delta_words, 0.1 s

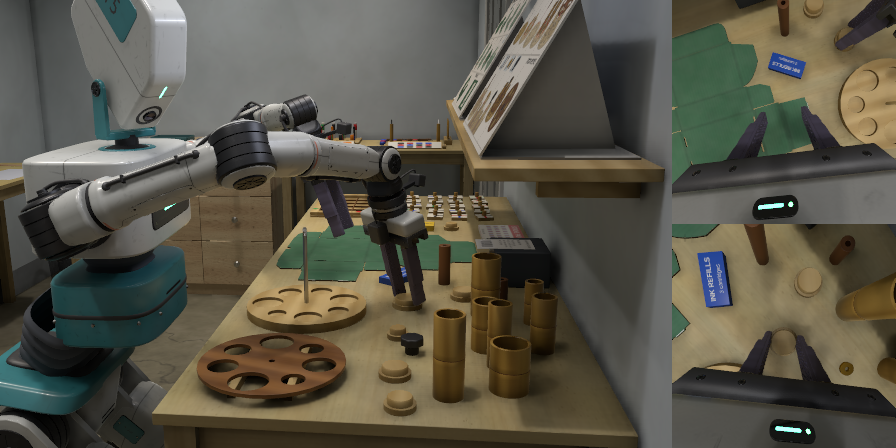R 128 432 1267, 22 97 14, 56 0 -83, 45. L 8 355 1484, 33 94 -9, -27 0 -96, 64. Base. Camera 458, 0 23 97, 100 2 0

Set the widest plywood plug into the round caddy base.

R left 2 up 8 away 1 close 11
